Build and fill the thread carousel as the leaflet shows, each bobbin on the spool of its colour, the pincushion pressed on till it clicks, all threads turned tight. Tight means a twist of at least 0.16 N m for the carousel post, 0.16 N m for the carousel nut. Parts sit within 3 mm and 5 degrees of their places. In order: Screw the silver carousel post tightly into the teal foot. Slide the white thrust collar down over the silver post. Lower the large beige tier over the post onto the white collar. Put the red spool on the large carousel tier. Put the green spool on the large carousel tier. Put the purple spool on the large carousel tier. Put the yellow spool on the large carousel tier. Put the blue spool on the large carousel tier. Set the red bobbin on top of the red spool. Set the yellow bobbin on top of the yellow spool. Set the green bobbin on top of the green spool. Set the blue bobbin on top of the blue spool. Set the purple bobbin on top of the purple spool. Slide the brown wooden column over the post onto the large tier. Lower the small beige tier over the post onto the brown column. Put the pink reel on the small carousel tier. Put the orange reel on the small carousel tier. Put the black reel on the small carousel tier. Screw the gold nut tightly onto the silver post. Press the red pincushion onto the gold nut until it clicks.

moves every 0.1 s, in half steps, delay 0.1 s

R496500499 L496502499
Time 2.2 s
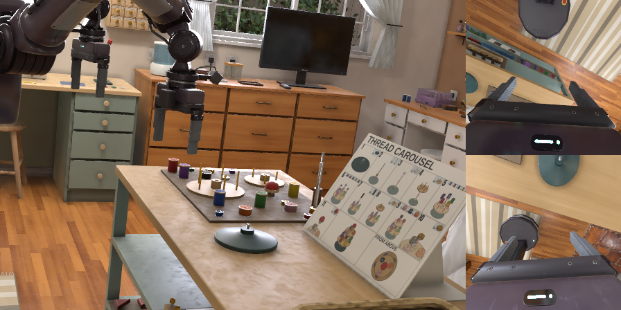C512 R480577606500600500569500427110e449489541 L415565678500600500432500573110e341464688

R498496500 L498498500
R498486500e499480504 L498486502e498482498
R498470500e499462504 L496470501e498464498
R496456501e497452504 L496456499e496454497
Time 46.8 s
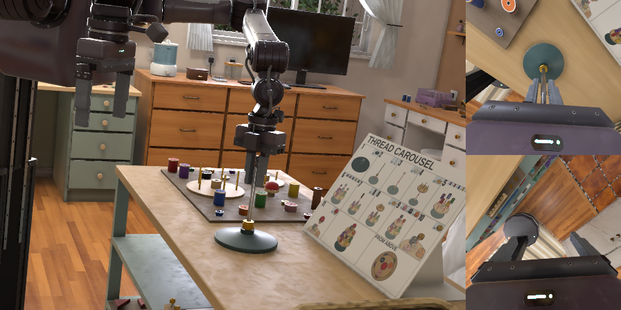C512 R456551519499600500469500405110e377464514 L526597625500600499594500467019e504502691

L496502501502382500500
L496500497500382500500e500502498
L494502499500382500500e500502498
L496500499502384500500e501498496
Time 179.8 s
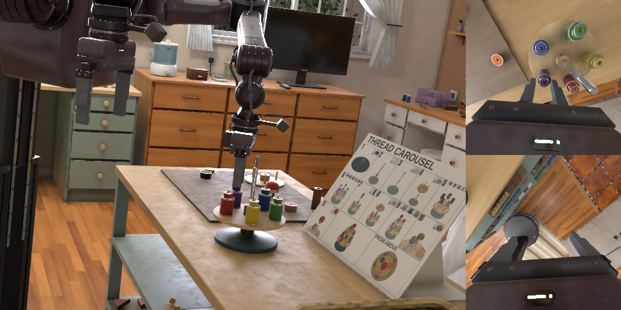C512 R455551525499600500468500405110e375464522 L518600639500600500488500401037e503501703

L539468549
L552476566
L560486575e483490543
L563492580
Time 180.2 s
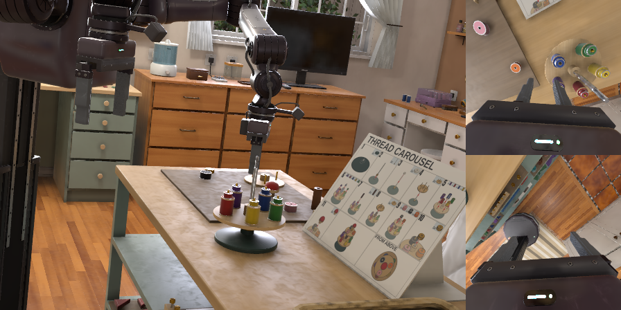C512 R455551525499600500468500405110e376464522 L530594652500600500488500401040e499497714

L563494580
L563496580
L563494580
L563496580
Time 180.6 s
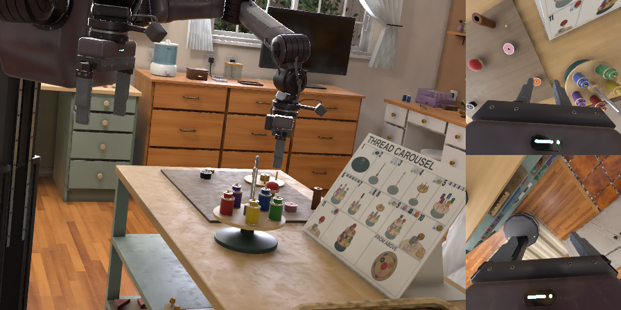C512 R455551525499600500468500405110e375464522 L545593670500600500488500401040e496497721

L562504578
L558516577e519512469
L554530576502498502500
L553540572
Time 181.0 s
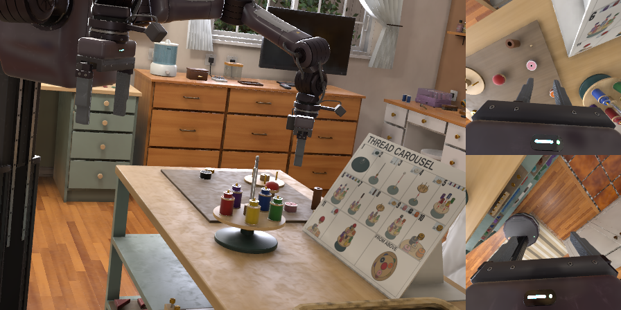C512 R455551525499600500468500405110e375464522 L560596687499600500488500401040e496498721

L549550569
L537554559500502500500
L520550543500504502500e536572424
L508542532499504504500e532578415
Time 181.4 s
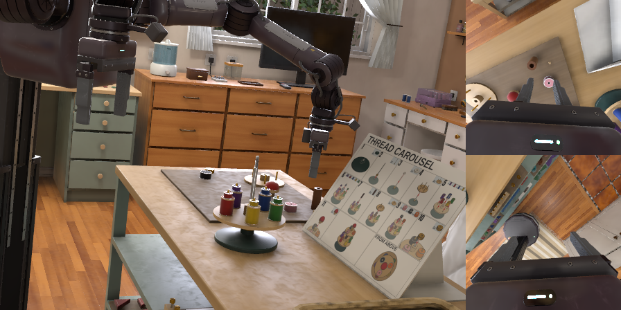C512 R455551525499600500468500405110e375464522 L572607701499600500488500401040e500506714

L489532516
L474522497
L462516484
hold
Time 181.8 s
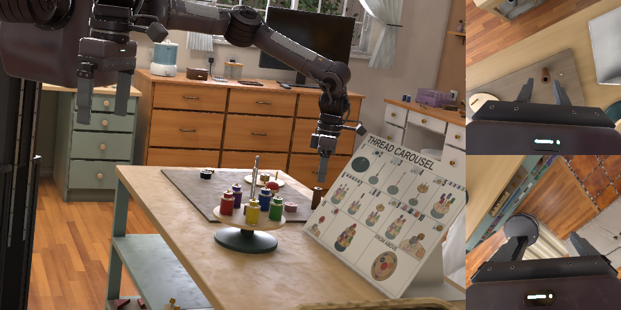C512 R455551525499600500468500405110e375464522 L577609707500600500489500401040e501510711

hold
hold
L451526472
L452532474
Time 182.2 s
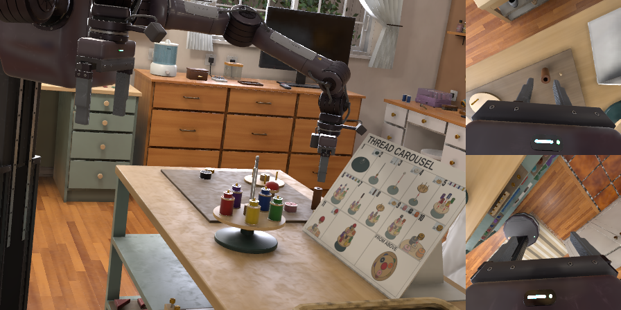C512 R454551525499600500468500405110e375464522 L576610706500600500489500401040e501511711

L454542476498504508500
L453550478
L457550481
L458544485501502504460
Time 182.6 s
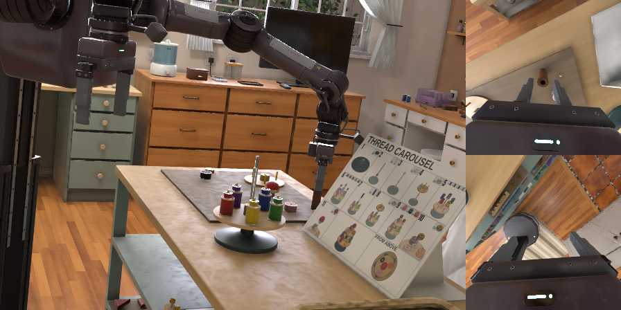C512 R455551525499600500468500405110e375464522 L575617705499600500489500401040e502515708

L460534488
L457522489
hold
L456512487
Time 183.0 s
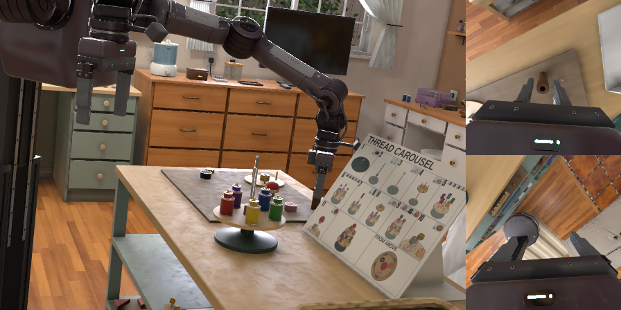C512 R455551525499600500468500405110e375464522 L576620705499600500489500401029e502517707

L454514485499504506500
hold
hold
hold
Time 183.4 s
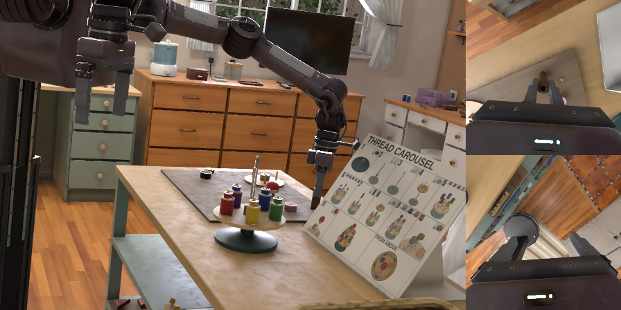C512 R454551525499600500468500405110e375464522 L576620705499600500489500401021e502518706

hold
L456506487
L453494480499504506500
L449474469
R487498491 L446456454499506506500
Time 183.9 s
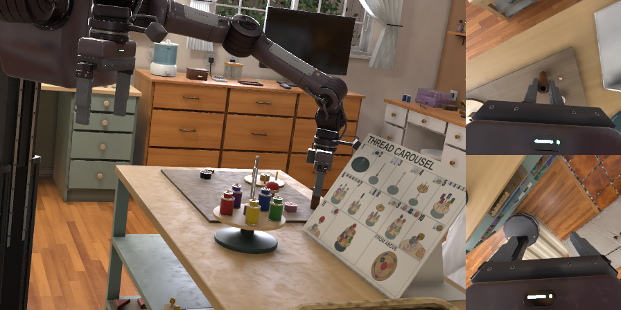C512 R455551525499600500468500405110e375464522 L575618704499600500489500401021e501514710

L440442443499506504500e505486495
L435434428499506504500
L429434416499506506500
L431436406
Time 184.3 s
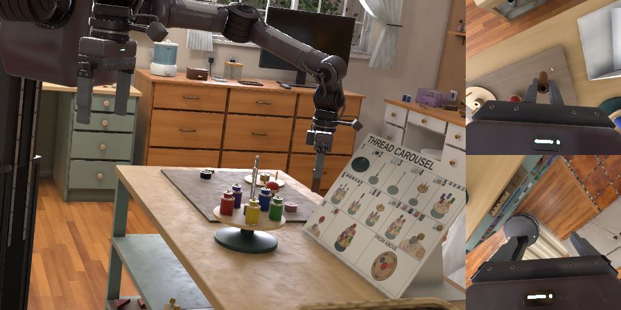C512 R455551526499600500468500405110e375464522 L570602697502600501492501400021e498505719

L432442403e513474468
L436448405501506504500e517470458
L443452411e517470455
R491498492 L446456414e515470456
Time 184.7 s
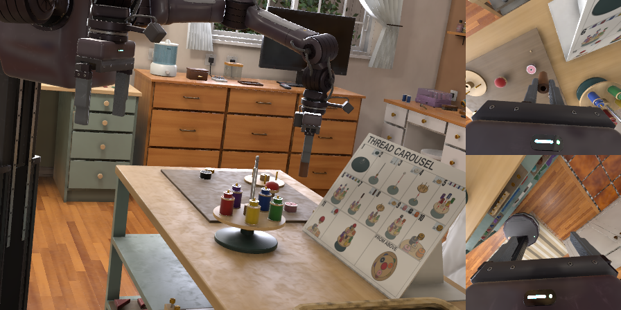C512 R454551525499600500468500405110e375464522 L558589677500600501488501401021e497497718

L444460413e513468454
L445460411500500500500e514470450
L443460409e513468444
L443460411e512470443
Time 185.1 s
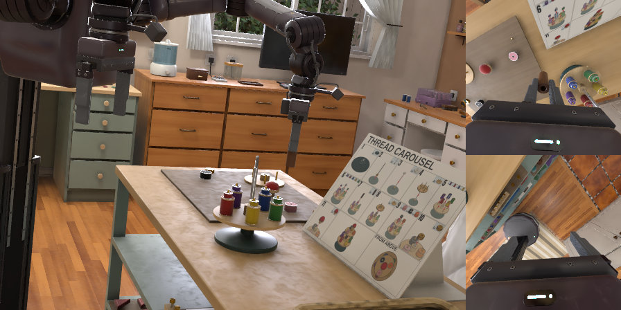C512 R455551525499600500468500405110e375464522 L547580658500600501488501401021e498488711

L443460411e508466440
L443462411e504464440
L444466413e501466437
L449470420e502478441
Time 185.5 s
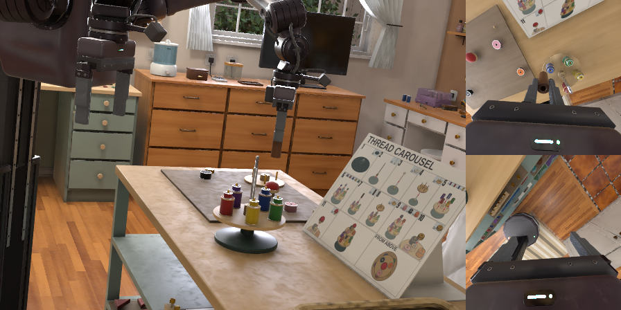C512 R454551525499600500468500405110e375464522 L535571639500600501488501401021e498479699

L456478434e503492454
L466486448
L476494467
L486500481
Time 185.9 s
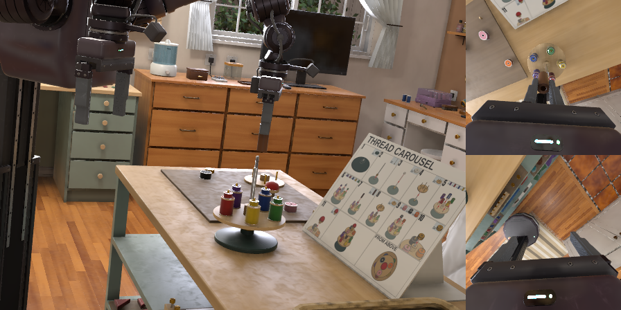C512 R454551525499600500468500405110e375464522 L527566626500600501488501401021e498476691

L491502492
hold
hold
hold
hold
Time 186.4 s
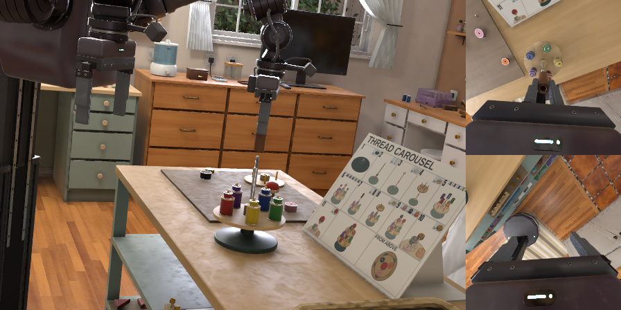C512 R454551525499600500468500405110e375464522 L527566625500600500488500401021e498477690

hold
L494506499
L494510499
L494516499
L494520499
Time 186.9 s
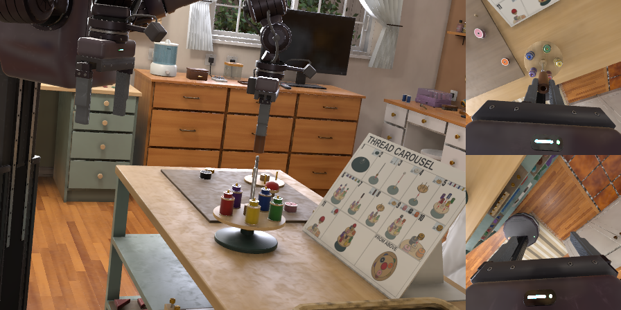C512 R454551525499600500468500405110e375464522 L527568625500600500488500401021e499477690

L494526499
L496530499
L494536499
L494540499
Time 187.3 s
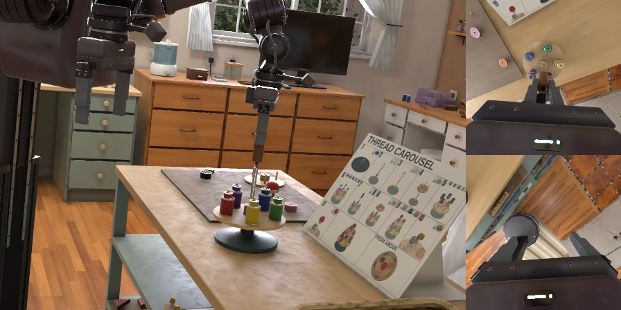C512 R454551525499600500468500405110e375464522 L526574625500600501488500401021e500481690

L494550499
L496558497
L495566497
L494570499e512538490
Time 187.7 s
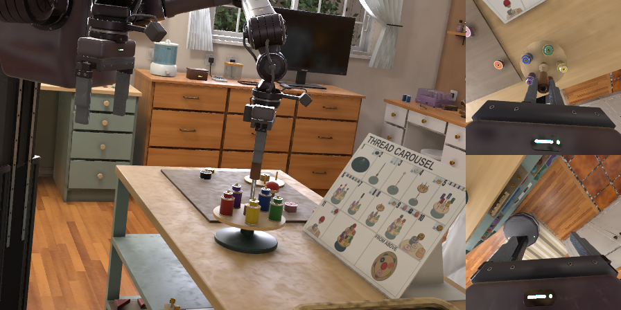C512 R454551525499600500468500405110e375464522 L526587625499600501488501401021e502487688

L495564497
L495554497
L495536497
L495520497
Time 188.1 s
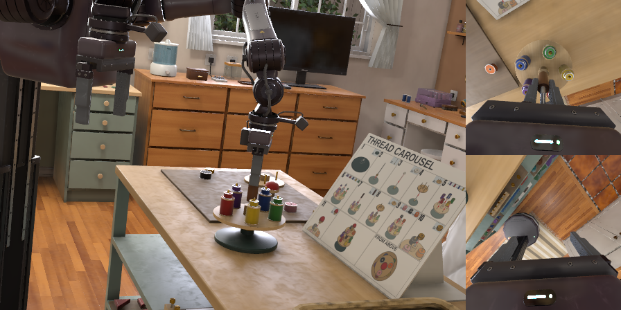C512 R455551525499600500468500405110e375464522 L527598625500600501488500401021e504493686

L495510497
hold
hold
L495502497500500500512
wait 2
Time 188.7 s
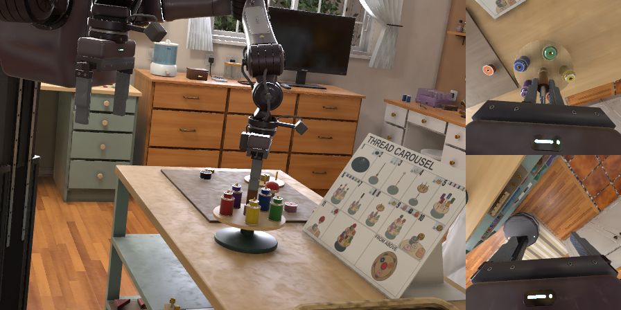C512 R454551525499600500468500405110e375464522 L527599625500600500488500401021e504493686

hold
hold
hold
L496492501500498500513
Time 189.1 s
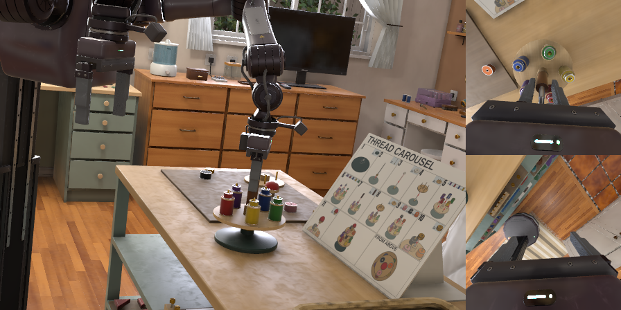C512 R454551525499600500468500405110e375464522 L526599625500600500488500401033e504494686

L496478501
L496456501
L495430503
L495418513500502500500
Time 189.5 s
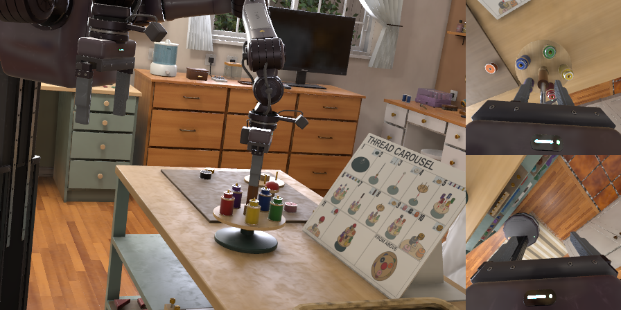C512 R455551525499600500468500405110e375464522 L527592626500600500489500401046e503489689

L498420530
L501440553502504500500e484470550
L503472576502506500500e483484562
L506502593500508500500e483502574
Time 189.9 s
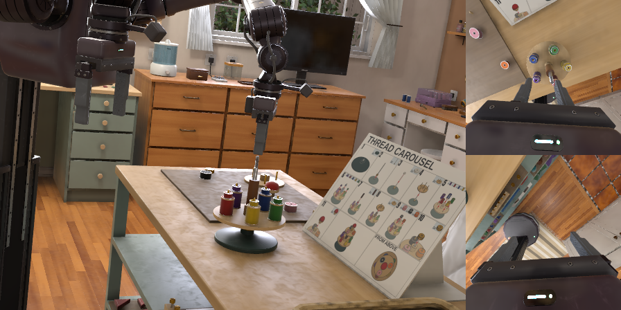C512 R454551525499600500468500405110e375464522 L528577635500600500486500401046e499481701

L507524606500508500500
L507538616502508500500
L506544622502508502500
L506546624500508500500e471550582
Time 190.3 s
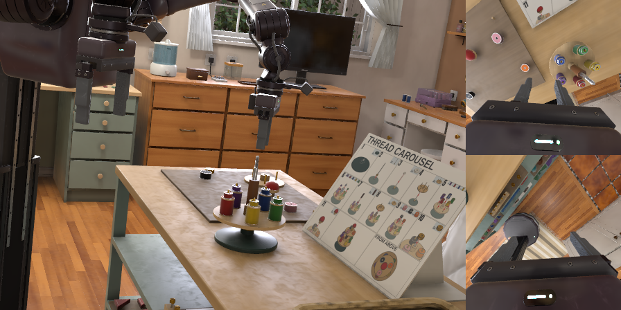C512 R454551525499600500468500405110e375464522 L530583659500600500480500402046e493485720

L508546624500510500500e468558579
L507546628502510500500e466554565
L509544628502510500500e464554556
L507546626502508500500e464550548
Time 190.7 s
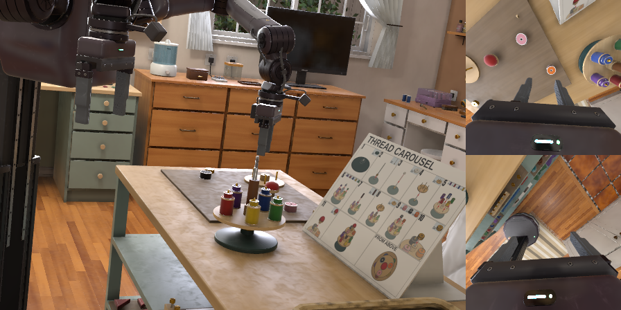C512 R454551525499600500468500405110e375464522 L533593687500600500473500404046e482497739

L507546626500508500500e471544533
L507544626500510500500e480534520
L507544626502510500500e489528512
L507544626502510498500e499524504
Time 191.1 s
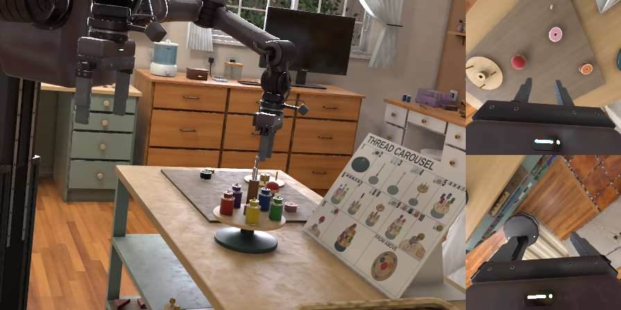C512 R454551525499600500468500405110e375464522 L536603715499600500466499406046e472506749

L505544626500510500500e514520493
L504542623500508500500
L503540617500508500500
L503534605500508498500
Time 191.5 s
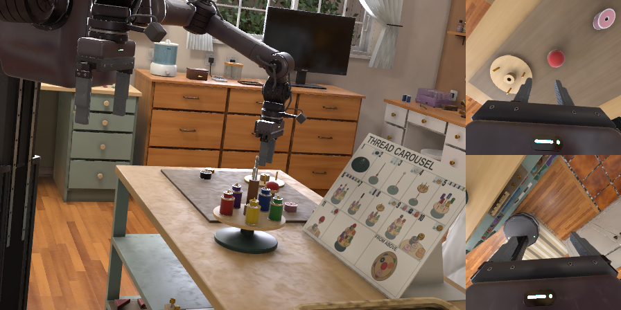C512 R454551525499600500468500405110e375464522 L539612743499600500460499408046e469509750

L501526584502506498500
L496518558502504500500
L494508531
L493502513
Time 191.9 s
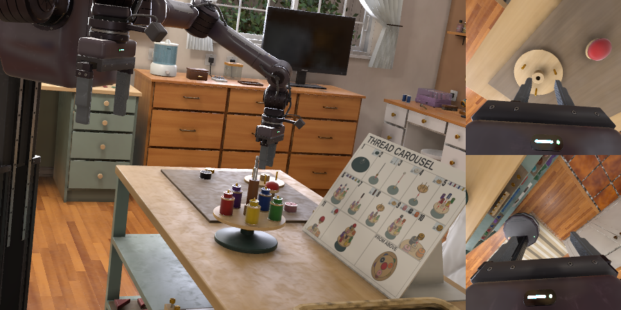C512 R455551525499600500468500405110e375464522 L541618760499600500456500410046e471511749

L489500504
L486498499500500500500
hold
hold
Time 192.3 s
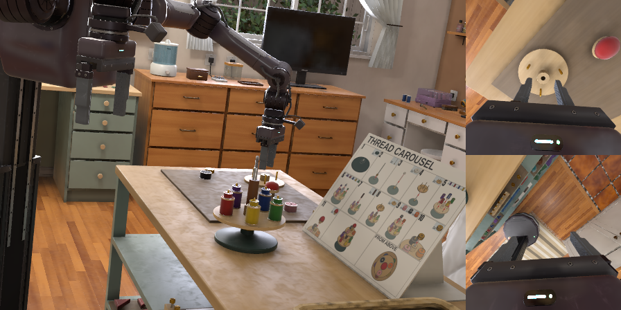C512 R454551525499600500468500405110e375464522 L541619761500600500455500411046e471511749

L490506498
L490514498
L490522498
L490528500
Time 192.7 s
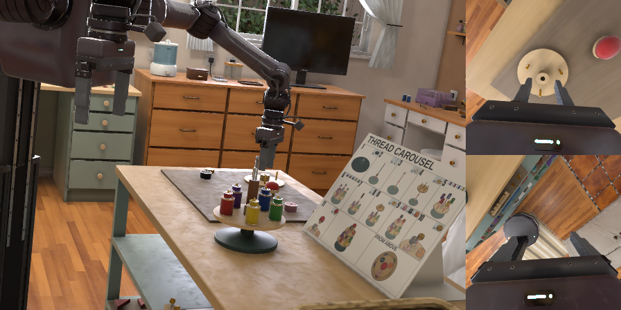C512 R454551525499600500468500405110e375464522 L541621761500600500455500411046e473512748

L488528500
L488524498502500500460
L488514498502500500460
L488506498500498500460
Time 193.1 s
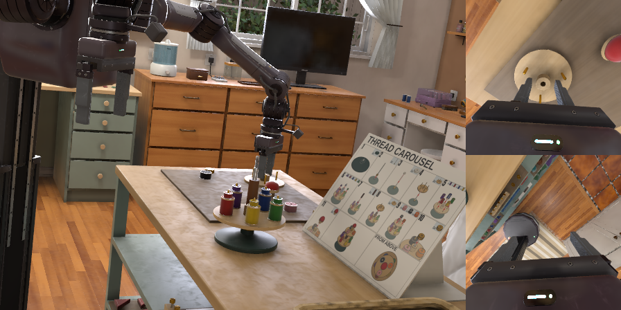C512 R455551525499600500468500405110e375464522 L541627761499600500455500411046e475513746

hold
L490498500500500500465
hold
hold
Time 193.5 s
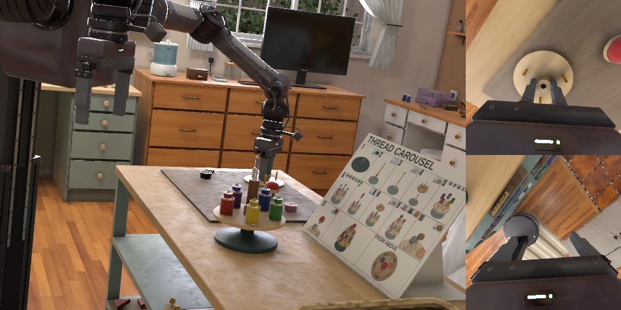C512 R454551525499600500468500405110e375464522 L541628761500600500455500411029e475514746

hold
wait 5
L488496500
hold
hold
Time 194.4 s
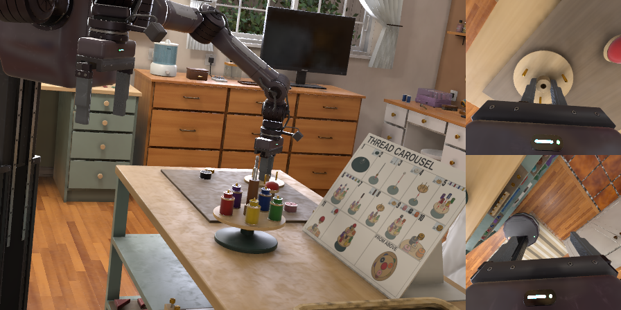C512 R454551525499600500468500405110e375464522 L541628761500600500455500411028e475514746

L490496500
hold
hold
L489488496
L488476489500498500500
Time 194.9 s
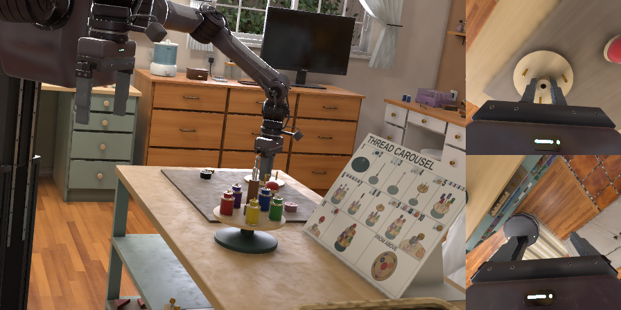C512 R454551525499600500468500405110e375464522 L541627761500600500455500411028e475513746

L487462475500494500500
L484450456502490502500
L483444435502488502500
L482442419500484502500
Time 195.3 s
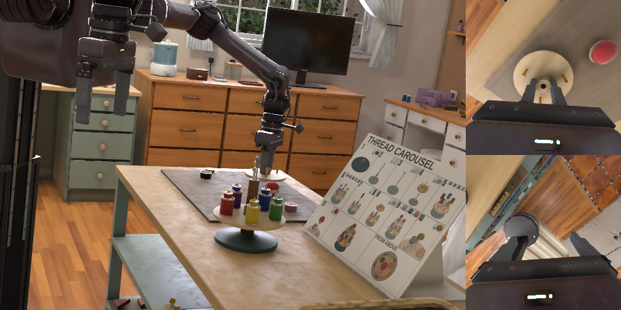C512 R455551525499600500468500405110e375464522 L541618754500600501460501409028e469510750

L480448408500482502500
L481454400500482502500
L484458397500480502500
L487460395500480502500
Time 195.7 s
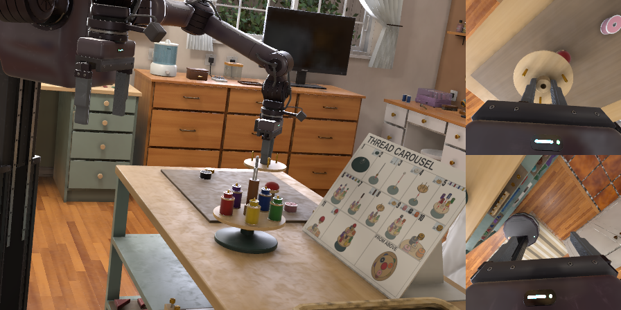C512 R454551525499600500468500405110e375464522 L538607734500600501472501404028e468509751

L486460397500480500500
L485460395500480500500
L483460394500480500500
L483458394500480502500
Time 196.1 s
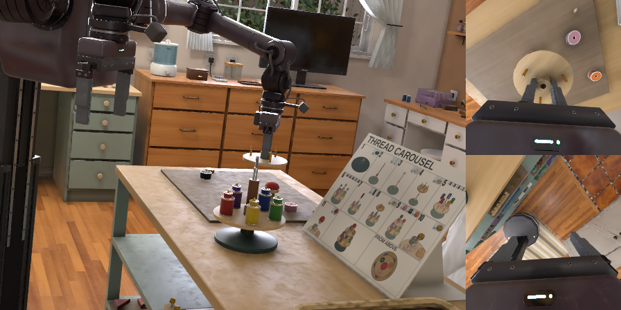C512 R455551525499600500468500405110e375464522 L536598711500600501487501401028e473507748

L485458395500480502500e561474451
L485460395500480500500e563460443
L487458395500480500500e559454441
L484460397500480500500e556452434
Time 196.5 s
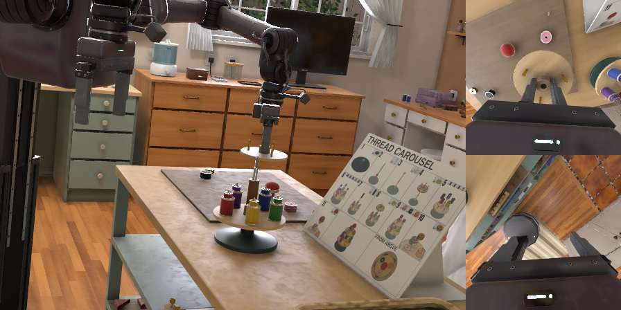C512 R454551525499600500468500405110e375464522 L533589689500600501502501400028e483500738

L484460397500480500500e554452425
L485458395500480500500e548456424
L485458395500480500500e543456419
L483462394498480502500e537460416
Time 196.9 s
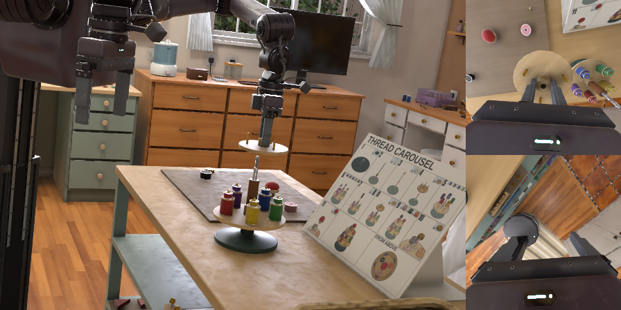C512 R454551525499600500468500405110e375464522 L531580666500600501517501401028e492489723

L483466392498480502500e532462411
L485472393500480500500e529474408
L485484395500480500500e528494410
L486494399500480500500e522496413
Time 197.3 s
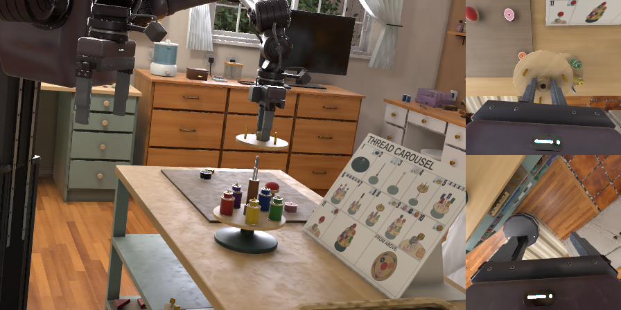C512 R454551525499600500468500405110e375464522 L528573643500600501532501405028e498482704

L486502416500484500500e514494423
L489504434498488498500e508498442
L490504459498492500500
L494502478
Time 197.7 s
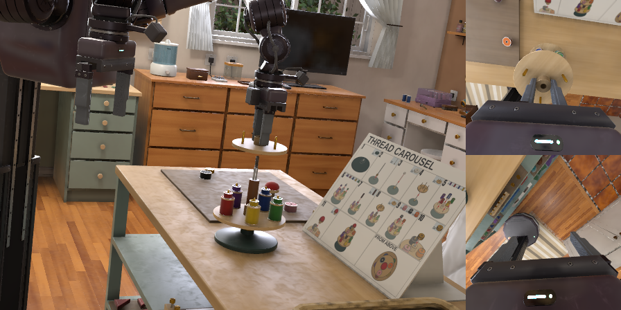C512 R454551525499600500468500405110e375464522 L526573626500600500542500409028e500480691

L496502491500498500500
L495502497
hold
hold
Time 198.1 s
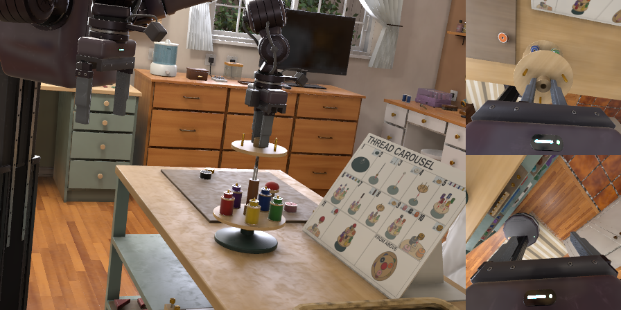C512 R454551525499600500468500405110e375464522 L526574625500600500543500410028e500480690

hold
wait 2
L496504499
L496506501
L494510501
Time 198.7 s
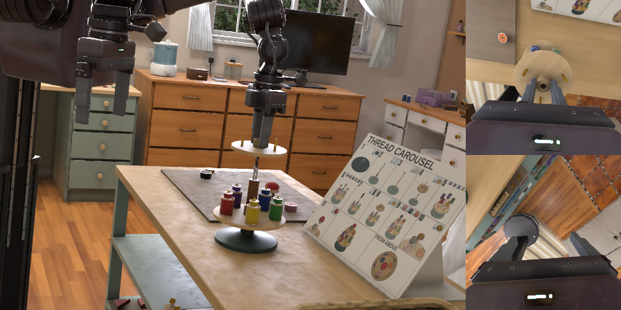C512 R454551525499600500468500405110e375464522 L526574625500600500543500410028e500480690

L494516501
L494520501
L496524499
L496528499
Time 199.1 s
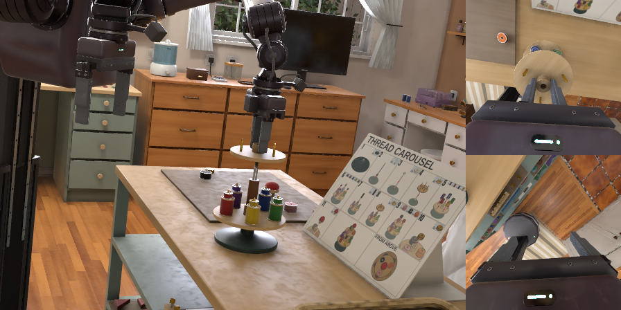C512 R454551525499600500468500405110e375464522 L526578626500600500543500410028e501483690

L494530499
L494534499
L495538497
L495538497
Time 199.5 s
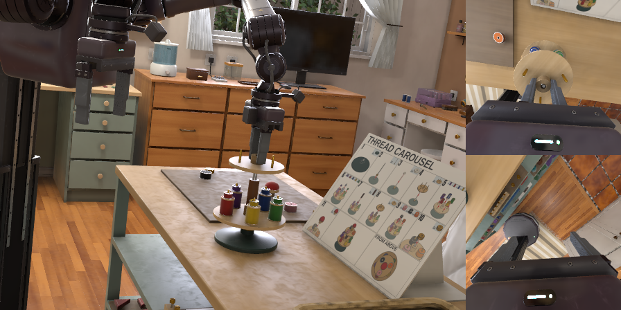C512 R454551525499600500468500405110e375464522 L526586626500600500543500410028e502487689

L496532499
L496522499
L494514499
hold
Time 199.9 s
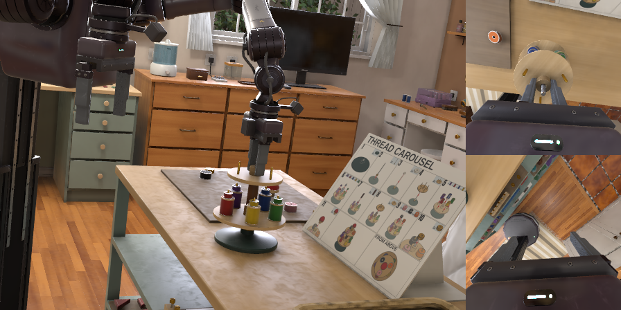C512 R454551525499600500468500405110e375464522 L526591626500600500543500410028e503489688

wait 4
L495502497
hold
hold
hold
L494502499500500500511
hold
